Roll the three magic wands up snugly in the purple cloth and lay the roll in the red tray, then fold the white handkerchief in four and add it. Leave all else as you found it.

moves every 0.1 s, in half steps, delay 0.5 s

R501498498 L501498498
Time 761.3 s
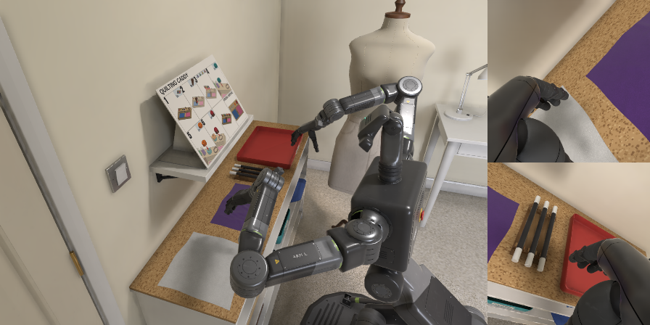C533 R564689565500600500416500555096t515488623i521606624m504606625r487607622l472604602e662626562 L496703470500600500584500445096t515512623i521394624m504394625r487393622l472396602e498673382

hold
Ri501500500r500489501l500498501
Ri502500500m501500500r500458494l502476507
Ri502500500m502500500r502437467l506446496
Rm502500500r503449447l507439468
Rr502477457l505461455
Rl501489465
Rr500500496l500500486
Rr500500498l500502495
Rr500500498l500501497
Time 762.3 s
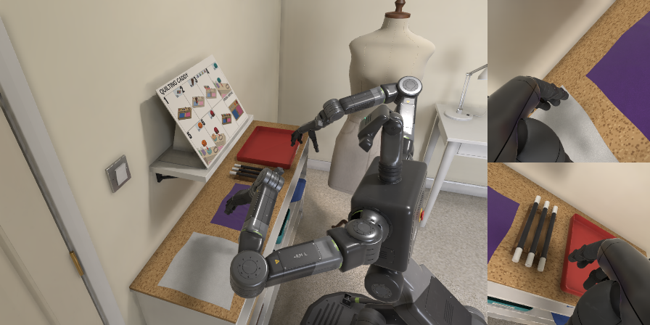C533 R564689565500600500416500555096t515488623i523605624m505606625r488563614l474577609e662626562 L496703470500600500584500445096t515512623i521394624m504394625r487393622l472396602e498673382

Rr500500498 Li501500500r500511501l500502501
Rr500500498 Li502500500m501500500r500542494l502524507
Rr500500498l501500499 Li502500500m502500500r502563467l506554496
Lr503551448l507561468
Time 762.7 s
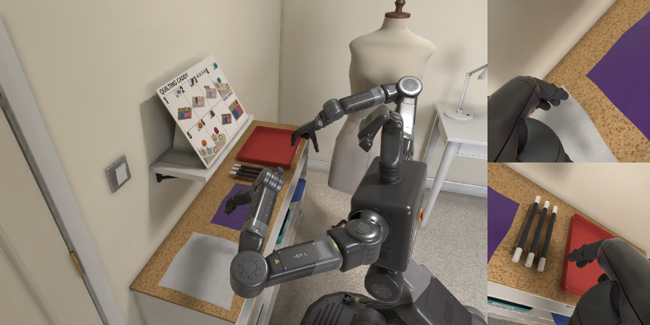C533 R564689565500600500416500555096t515488623i523606624m506606625r490540571l478538563e662626562 L496703470500600500584500445096t515512623i521394624m504394625r487393622l472396602e498673382

Ll505539455
Rr500501499 Ll501511465
Ll500500486
Lr500499495l500499493
R502490500 L502490500e500504502
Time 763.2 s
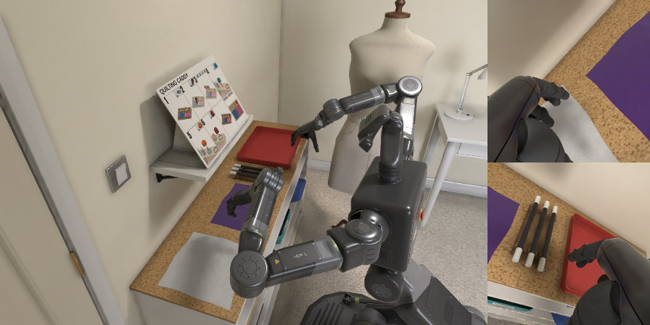C533 R564689565500600500416500555096t515488623i523606624m506606625r490540568l478539560e662626562 L496703470500600500584500445096t515512623i523395624m505394625r488437613l474423609e498673382

R503474497500500502500e504474493 L504474499500500502500e504512509
R503454497e505450488 L503454497e510508514
R503442497e503436487 L503444497e512500515
R501440498e497434488 L501442498e514492515
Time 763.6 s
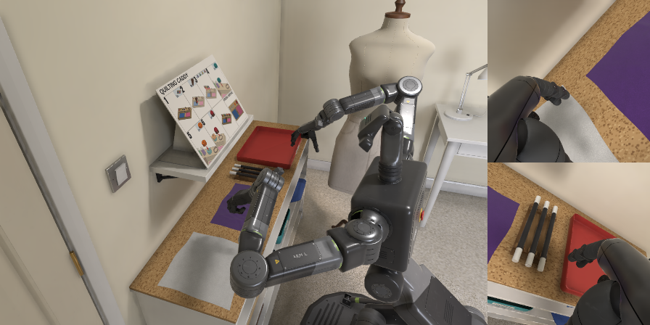C533 R564689565500600500416500555096t515488623i523606624m506606625r490540566l479539560e662626562 L496703470500600500584500445096t515512623i523394624m506394625r490461571l478462563e498673382

R500448500e496438491 L500450500e515492517
R498464500e492444494 L498462500e516496513
R499482502500500498500e491462498 L498482500500500498500e514510513
Le509518510
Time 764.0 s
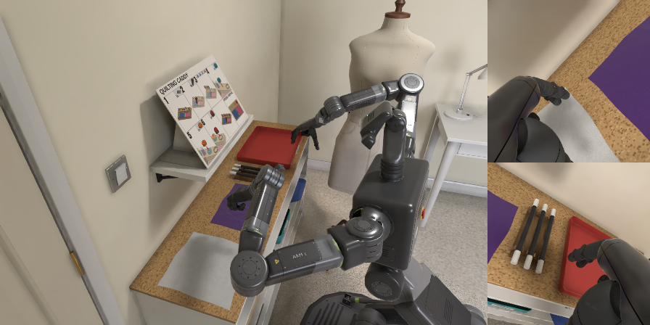C533 R564684565499600500416500555096t515488623i523606624m506606625r490540566l479539560e663621561 L497698470499600500584501445096t515512623i523394624m506394625r490460566l478461559e499675384

hold
hold
R501496498
hold
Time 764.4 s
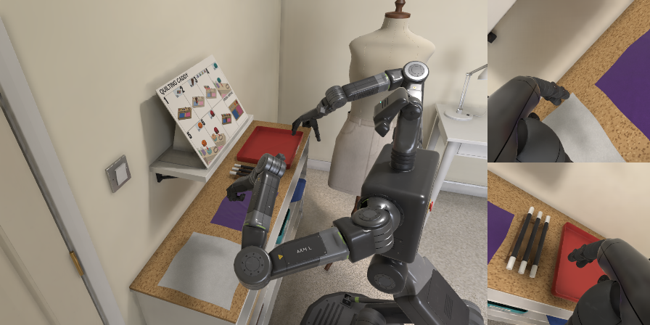C533 R565674565500600500416500555096t515488623i523606624m506606625r490540566l479539560e662609559 L497688470499600500584501445096t515512623i523394624m506394625r490460566l478461559e502673387

hold
R502498501
R506498507
R514498515
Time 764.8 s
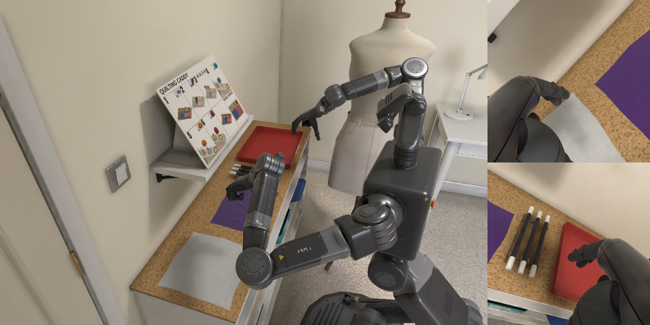C533 R564674565500600500416501555096t515488623i523606624m506606625r490540566l479539560e662607559 L496688470500600500584500445096t515512623i523394624m506394625r490460566l478461559e503675388

R520498522500500502500
R528498530e536538512
R534502535500500502500e543550516
R536508538499498502500
R538514538497496503500
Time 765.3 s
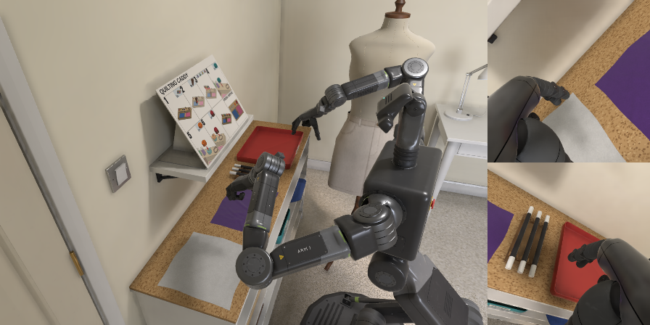C533 R565674566500600500416500555096t515488623i523606624m506606625r490540566l479539560e662607559 L496688470500600500584500445096t515512623i523394624m506394625r490460566l478461559e503675388

R540522537496494501500e545574515
R539530533496492501500e543588516
R536540528494490501500e539602517
R530548519494486501500e531610515
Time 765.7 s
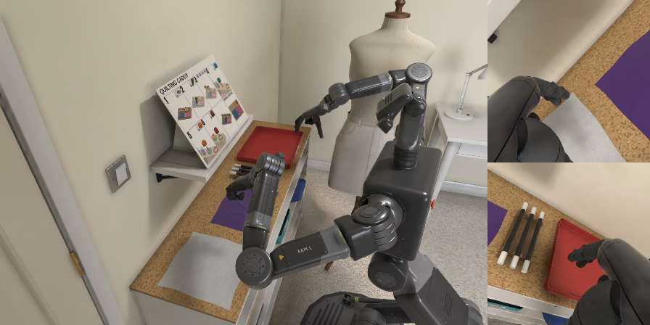C533 R570674571499600500416499554096t515488623i523606624m506606625r490540566l479539560e669614562 L496688470500600500584500445096t515512623i523394624m506394625r490460566l478461559e503675388

R521556509492480502500
R510562498492476502500
R494564485491472504500e496624507
R482566471493466506500e480628503
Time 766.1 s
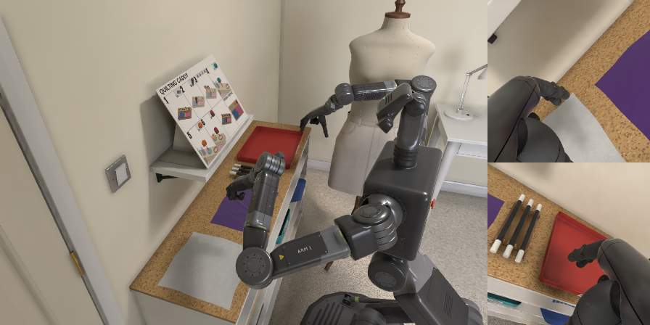C533 R578680580497600496414500550096t515488623i523606624m506606625r490540566l479539560e680634566 L496688470500600500584500445096t515512623i523394624m506394625r490460566l478461559e503675388

R467566459494462508500e463628501
R456558447496458507500e450618498
R445556438496456509500e437614495
R437542429497452513500e428604491
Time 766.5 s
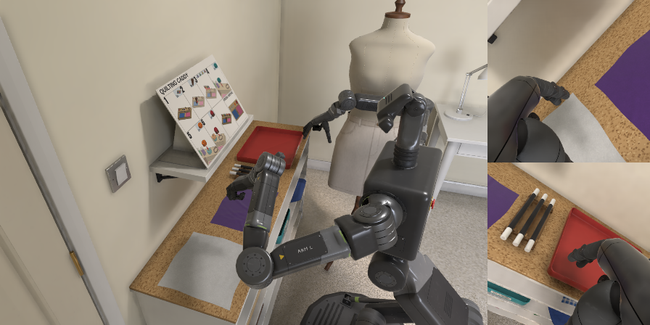C533 R581690582496600491408500540096t515488623i523606624m506606625r490540566l479539560e683652567 L497687470500600500584500445096t515512623i523394624m506394625r490460566l478461559e503675388

R431534423500452515500e420594487
R429524417501452514500e414580487
R431514414504452516500e411568483
R433506414504454517500e413558481
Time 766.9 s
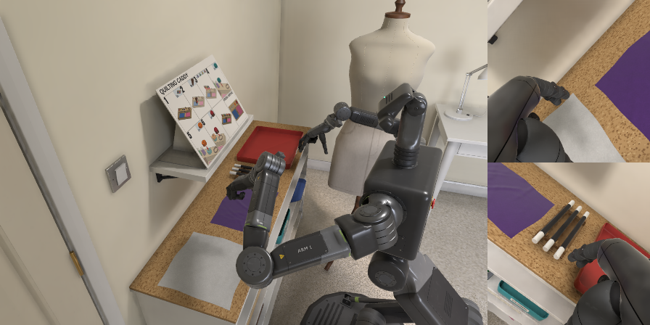C533 R576703574495599485401497516096t515488623i523606624m506606625r490540566l479539560e676677568 L497688470500600500584500445096t515512623i523394624m506394625r490460566l478461559e503675388

R438498417504456517500e416548478
R445494421506460517500e420538479
R453490429506464515500e431528480
R461490436505470513500e440522482
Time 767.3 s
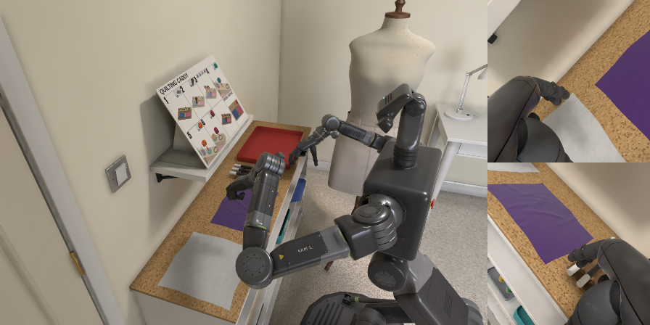C533 R562711559492598482402489483096t515488623i523606624m506606625r490540566l479539560e661696566 L496687470500600500584500445096t515512623i523394624m506394625r490460566l478461559e503675388

R468488448505476511500e450514484
R478490460504482509500e462510487 L502498500
R487492472502486508500
R494496485501492504500
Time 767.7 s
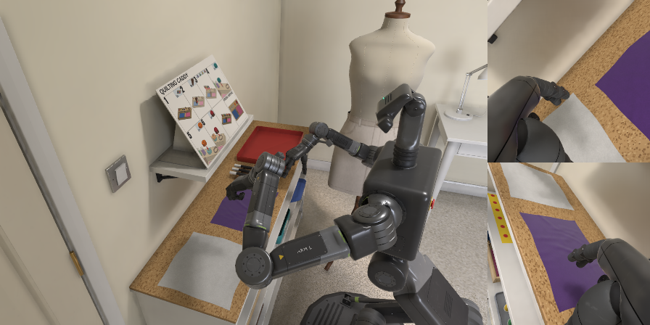C533 R550711543486597482414479454096t515488623i523606624m506606625r490540566l479539560e644705562 L496687470500600500584500445096t515512623i523394624m506394625r490460566l478461559e503675388

R499496494
hold
hold
hold
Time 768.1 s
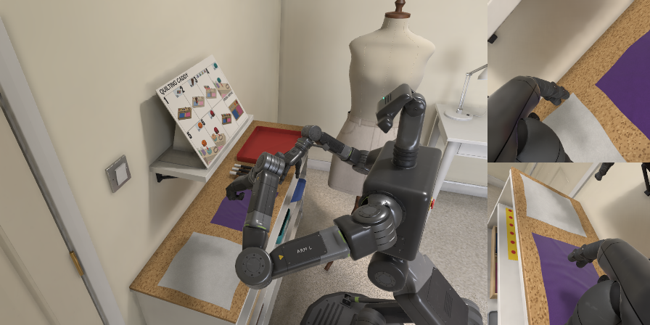C533 R543710532482597483425475438096t515488623i523606624m506606625r490540566l479539560e633709558 L496687470500600500584500445096t515512623i523394624m506394625r490460566l478461559e503675388

hold
R504496499
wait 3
B501498502
B506490509
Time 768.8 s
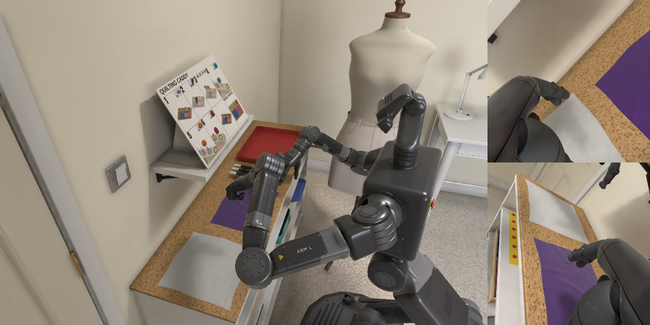C533 R542709530481597483428474435096t515488623i523606624m506606625r490540566l479539560e632709558 L496688470500600500584500445096t515512623i523394624m506394625r490460566l478461559e503675388

B513477521
B521464532
B527454541
B531449546
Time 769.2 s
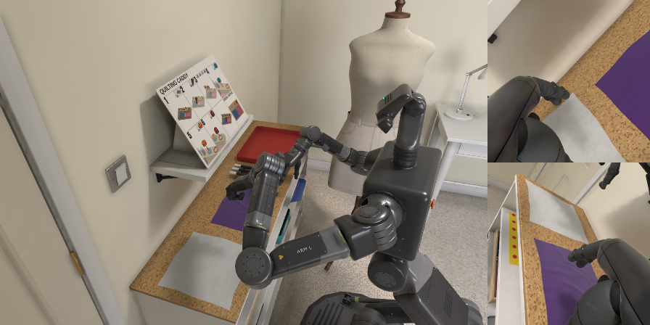C533 R542709530481597483428474436096t515488623i523606624m506606625r490540566l479539560e632709558 L496688470500600500584500445096t515512623i523394624m506394625r490460566l478461559e503675388

B531448547
B529452544
B525459539
B518470528
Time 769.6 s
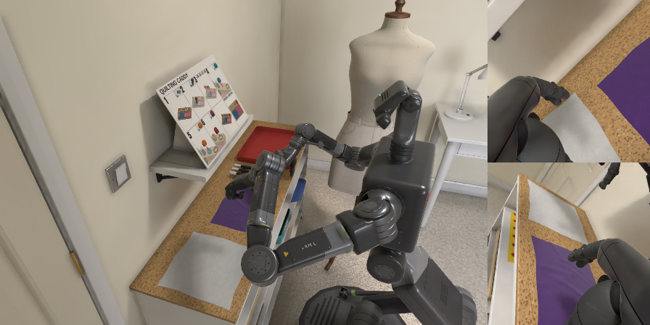C533 R537709536482597482433474431096t515488623i523606624m506606625r490540566l479539560e627709568 L496687473500600500587500451096t515512623i523394624m506394625r490460566l478461559e506675392

B509483516
hold
hold
hold
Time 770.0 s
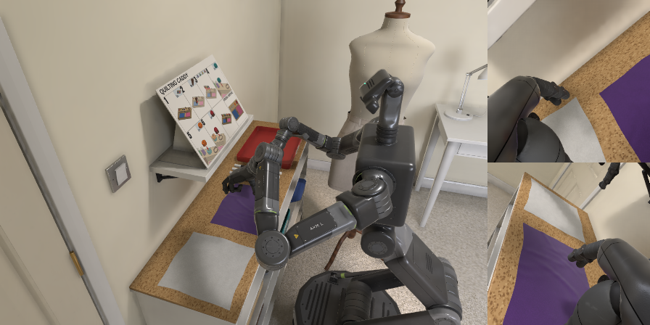C533 R526709551485597479442474423096t515488623i523606624m506606625r490540566l479539560e611709592 L493688483500600500593500463096t515512623i523394624m506394625r490460566l478461559e515675402

hold
hold
hold
hold
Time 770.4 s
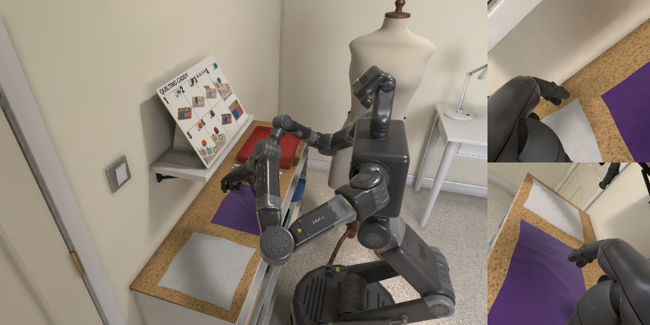C533 R522709553485597478445474420096t515488623i523606624m506606625r490540566l479539560e603709601 L492687484500600500594500467096t515512623i523394624m506394625r490460566l478461559e518675405

hold
R500500508500498500500t500503501i500494501m500497500 L502504493500508502500t500497501i500506501m500503500
R497504521498496500500t500508501i500489501m500492500 L503510487499516502500t500492501i500511501m500508500
R494506533497494503500t500512501i501486501m500488500 L505518480499526504500t500488501i501514501m500512500
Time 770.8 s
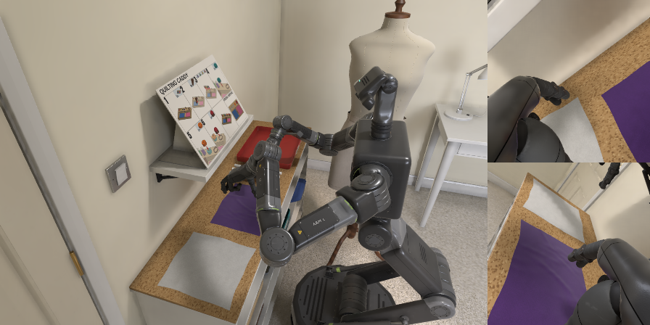C533 R522709553486597479445474420096t515488623i523606624m506606625r490540566l479539560e603709601 L492688484500600500594500467096t515512623i523394624m506394625r490460566l478461559e518675405

R494506541497494503500t500512500i501488500m500488500 L506520476500532506500t500488500i501512500m500512500
R494508549497492503500t500511500i500489500m500488500 L507524471500536506500t500489500i500511500m500512500
R491510556496490501500t500512500i500489500m500488500 L507524471500538506500t500488500i500511500m500512500
R489514563495488503500t500514500i500488500m500488500 L507526471500540508500t500486500i500510500m500512500
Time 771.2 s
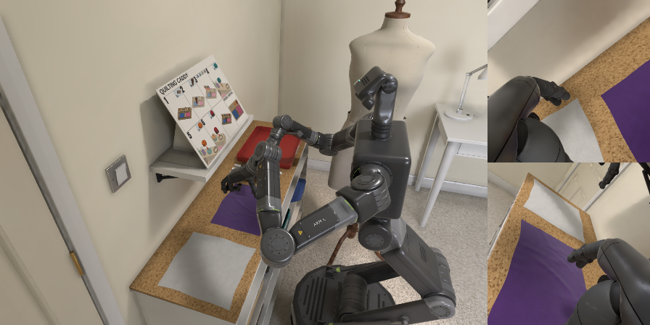C533 R522710555486596478446474420095t515491624i523599625m506603625r490540566l479539560e603709601 L492689483500600500592500462095t515509624i523401625m506397625r490460566l478461559e519676403

R487514563495488503500t500512500i500488500m500488500 L505524472500540508500i500505500m500510500
R489514563497488503500t500511500i500488500m500488500 L505524472500538506500t500496500i500504500m500505500
R489512563497490503500t500509500m500488500 L507526471500538506500t500502500i500501500m501500500
R489512565495490503500t500509500i500494500m500493500 L507528469500538506500t500497500i500504500m500502500r500500499
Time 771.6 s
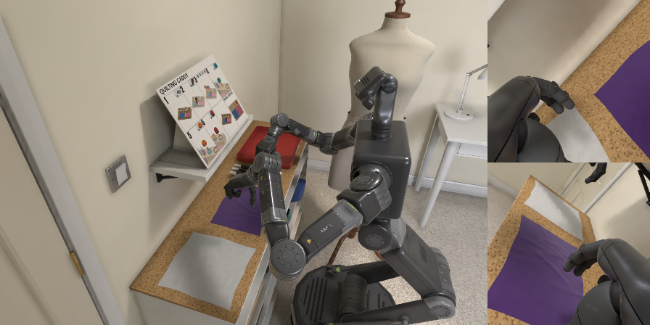C533 R520712564485596474451471418064t515506624i524584626m506587625r490540566l479539560e604708603 L493694478495600499581503441064t515494624i524416626m506413625r490460566l478461559e526677392

R489512563494490501500t500504500i500496500m500495500 L507526469500538506500t500499500i500501500m500502500r500500499
R488512561496488501500t500503500m500497500 L505524472500540506500t500496500i500502500
R490512558497490503500t500500499m500499500 L505526472500540506500t500499500i500499500r500500501
R492510549497490503500t500506499i500497499m500497499r500500499l500500499 L505524472500538506500
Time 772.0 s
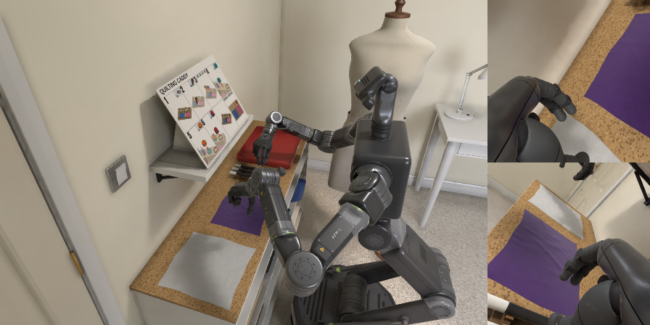C533 R518714575486594471458467415038t515519624i524570626m506574625r490540566l479539560e602706604 L494698473491600500565506424048t515485624i524422626m506422625r490460566l478461559e533676384

R494508541499492502500t500502500i500500499m500499500r500500499l500499500 L506522474500534506500
R495506530498494500500i500499500m500499500 L505516478500528506500
R498504523t500505499i499498500m500497499r500500498l500500499 L504512484499520504500
R499500513500498500500t500500501i500501500m501500500r500500501l500501500 L504506491
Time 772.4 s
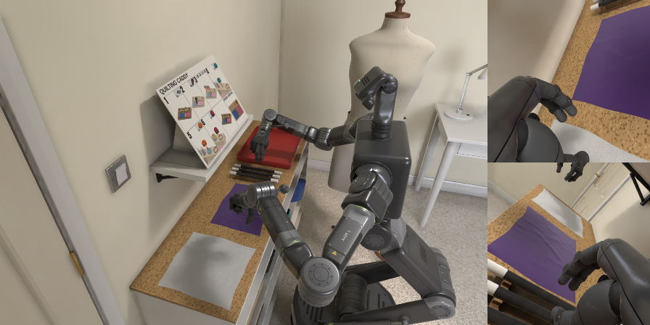C533 R515717587487593466465463414026t515525624i524565626m506567625r490540566l479539560e597702604 L494704468487599503542508409044t515483624i524425626m506424625r490460566l478461559e541673376

R501498506t500499500i500502500m500501500r500500501 L503502497500504500500
Rl500500501
Rt500499500
hold
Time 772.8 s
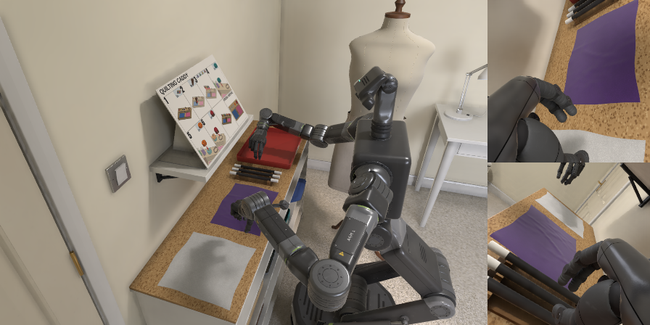C533 R513719595487592463469461413022t515528624i524564625m506566625r490540566l479539560e592698605 L495708463484598506521509403044t515483624i524424626m506424625r490460567l478461559e546671371

hold
hold
L504496501
hold
hold
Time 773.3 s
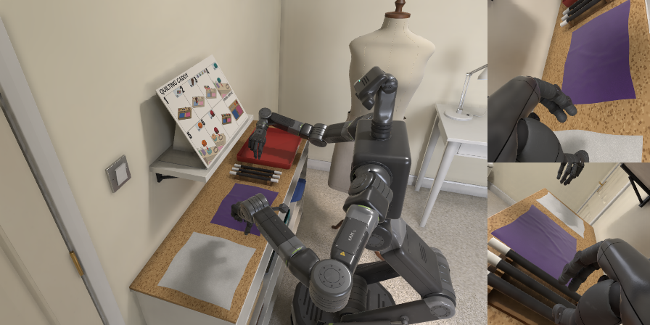C533 R513719596488592463470461413023t515528624i524566625m506566625r490540566l478539560e591696605 L495709462484598506518509402044t515483624i524424626m506424625r490460567l478461559e547670371

hold
R501518496
R498538490500502500500
R497552486
R497548486500502502500
R499542486
R497532488
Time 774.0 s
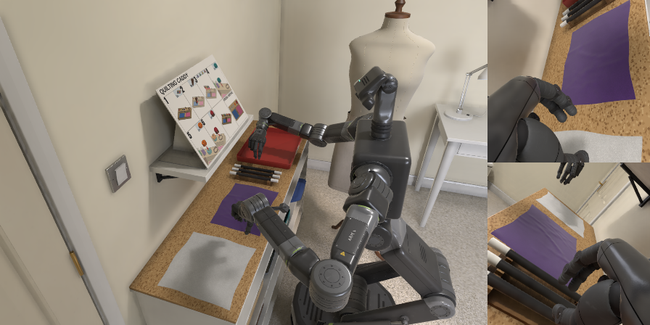C533 R513719596488592463470461413023t515528624i524566625m506566625r490540566l478539560e591697605 L495709463484598506518509402044t515483624i524424626m506424625r490460567l478461559e547670371

R497526488
R498522490
R500514494
R501504498
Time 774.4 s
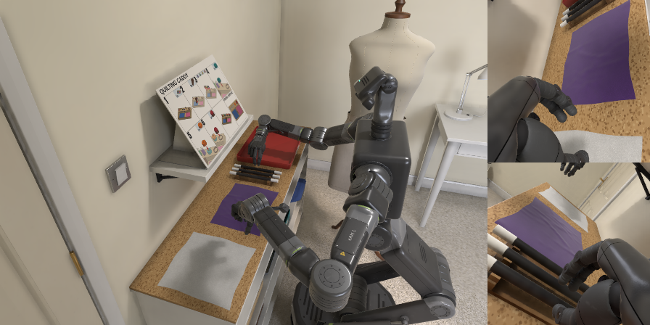C533 R512729594487592463469461413023t515528624i524566625m506566625r490540566l478539560e591700603 L495709463484598506518509402044t515483624i524424626m506424625r490460567l478461559e547670371

hold
hold
hold
Rt500505500i500496500m500496500
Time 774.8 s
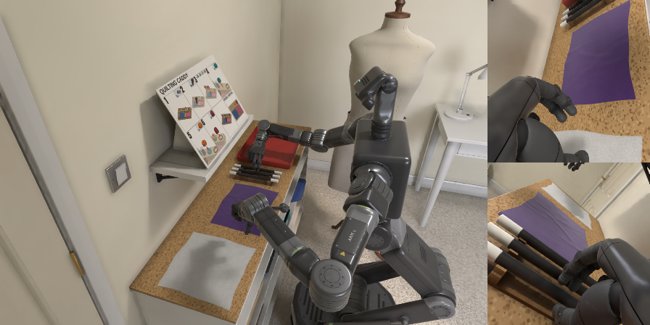C533 R512734591487592463469461413023t515528624i524566625m506566625r490540566l478539560e591702601 L495709462484598506518509402044t515483624i524424626m506424625r490460567l478461559e547670371

hold
Rt500505500i500496500m500496500
Rt500499500i500495500m500495500
Rt500499500
Rt500501500i500499500m501500500
Rt501507498i500500499m500500499r500500499l501500499
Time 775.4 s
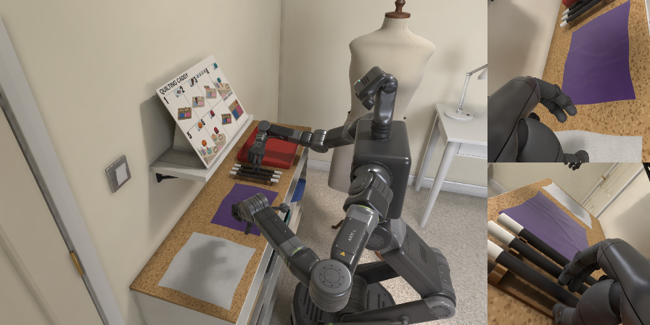C533 R512735591487592463469461413017t515531624i524563625m506563625r490540566l478539560e591703600 L495709463484598506518509402044t515483624i524424626m506424625r490460567l478461559e547670371

Rt501512497i499498499m500499499r500500497l501500497
R502488500m500497498
R502468500t500508498i499496499m500496498r500500497l501500497
R501442498500502500500r500500497l501500498
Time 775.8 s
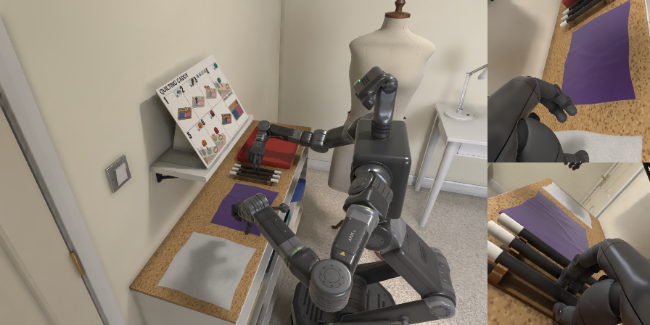C533 R512735591487592463469461413015t515530625i524559626m506559625r490540566l478539560e591703600 L495709462484598506518509402044t515483624i524424626m506424625r490460567l478461559e547670371

R499418490500508500500l501500498
R496422476500518500500r500500497l500500498
R494450458500528500500
R493480446500536500500r500501497l500500498
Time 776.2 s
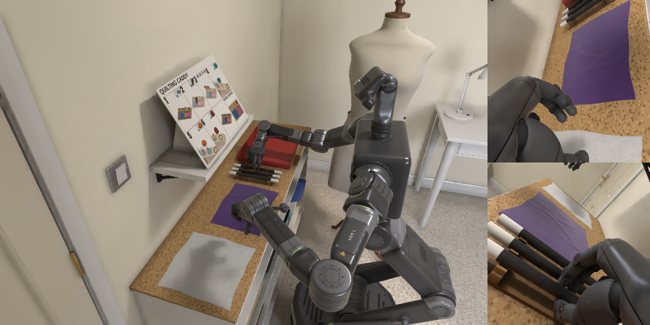C533 R512733591487592463469461413013t515534624i523561625m507561625r490540563l479539557e591702601 L495709463484598506518509402044t515483624i524424626m506424625r490460567l478461559e547670371

R491494440498540500500
R491498440498542500500r500501498l500501498e549536490
R491500440498542500500
R491500438500542500500
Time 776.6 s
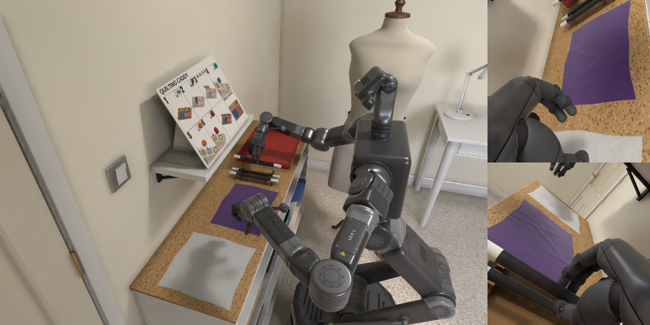C533 R511720588484592465462462416012t515533624i523561625m507561625r490540560l479539554e593702602 L495709463484598506518509402044t515483624i524424626m506424625r490460567l478461559e547670371

R491500438500540500500r499501499l500501499
R491498438500540500500
R489500441500540500500
R489500441500542500500r500501499l500501499
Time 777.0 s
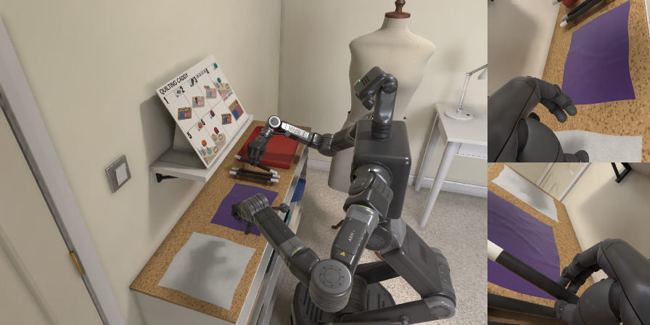C533 R508719577476592471441462429012t515533624i523561625m507561625r490541558l479540552e602709601 L495709462484598506518509402044t515483624i524424626m506424625r490460567l478461559e547670371

R489500439500542500500
R489500439500540500500
R489498441500540500500e478544421
R489500441500542500500e476544411
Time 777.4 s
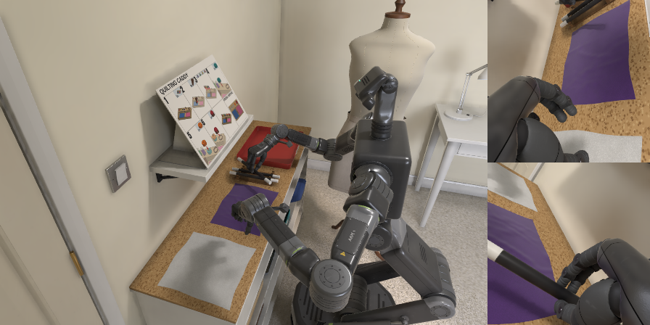C533 R506719565469593479423462448012t515533624i523561625m507561625r490542557l478541551e608714598 L495709462484598506518509402044t515483624i524424626m506424625r490460567l478461559e547670371

R489500441500542502500e472538406
R487500441502542500500e469526417
R487500441502542500500e463512435
R488498443502542500500e456498455
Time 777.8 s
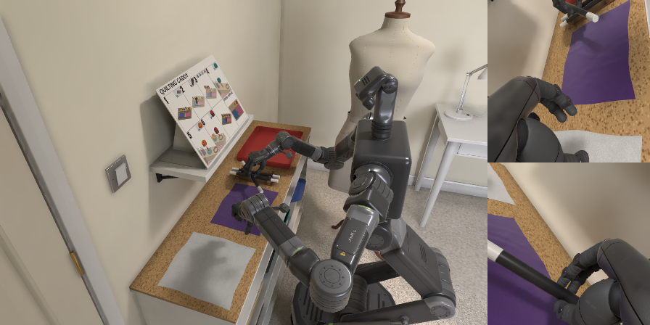C533 R503720553464593488412463471012t515533624i523561625m507561625r490542556l478542551e607721589 L495709462484598506518509402044t515483624i524424626m506424625r490460567l478461559e547670371

R488502443500540500500e451492463
R488506443500540500500e449488461
R489520447500538500500e454488458
R492536459502530500500e475494465
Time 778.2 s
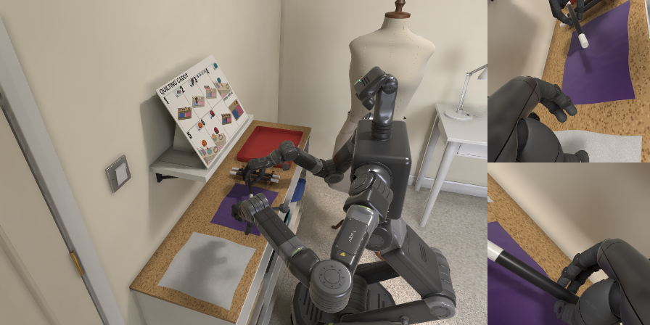C533 R501720542463593498407463498012t515533624i523561625m507561625r490542556l478542551e602729571 L495709462484598506518509402044t515483624i524424626m506424625r490460567l478461559e547670371

R496554476500518500500e500504477
R498560492
R500554500
R502542500
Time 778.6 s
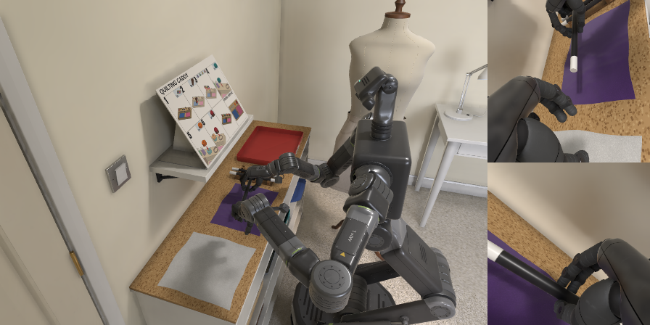C533 R498721530464593509410463523012t515533624i523561625m507561625r490542556l478542551e593728563 L495709462484598506518509402044t515483624i524424626m506424625r490460567l478461559e546670371

R502532500
R502522501
hold
hold
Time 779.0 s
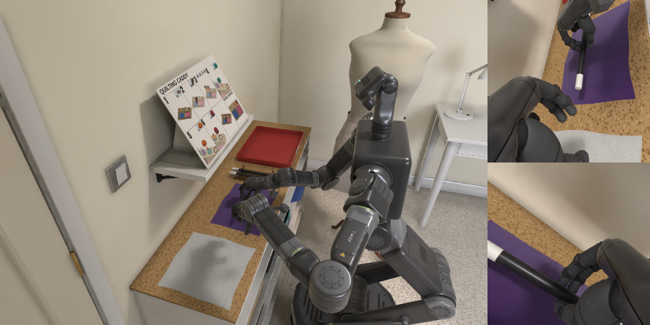C533 R497731526465593513413463533012t515533624i523561625m507561625r490542556l478542551e591728558 L495709462484598506518509402044t515483624i524424626m506424625r490460567l478461559e546670371

hold
hold
hold
R499498502
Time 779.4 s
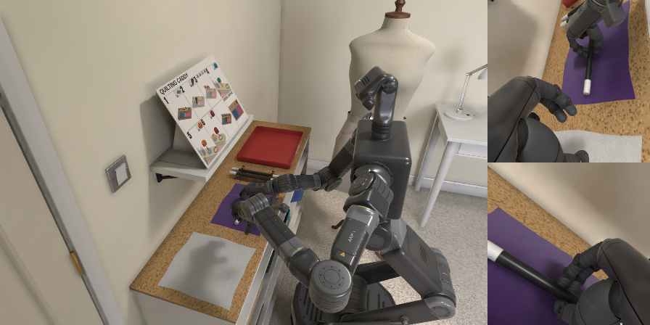C533 R497738526465593513413463533012t515533624i523561625m507561625r490542556l478542551e594729558 L495709462484598506518509402044t515483624i524424626m506424625r490460567l478461559e546670371

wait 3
Rt501508498m500497499r500501500
Rt501505498i500498499m500498499r500500502l501499502
Rt500499500i500502500m500502500r500498506l501499503
Rt500495500i500505500m500504500l501497506
